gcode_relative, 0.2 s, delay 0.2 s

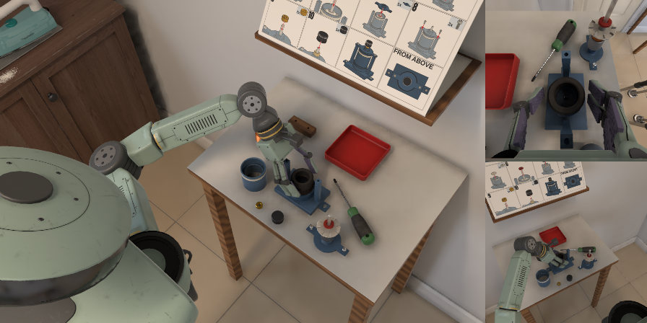R 663 1 62, 0 -60 -80, -100 0 0, 76. Base. Camera 140 -396 1064, 38 45 -81, 66 -74 -10

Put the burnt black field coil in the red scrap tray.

G91 G1 X0.0 Y0.0 Z0.0 A-0.1 B-0.2 C0.0 S25.5
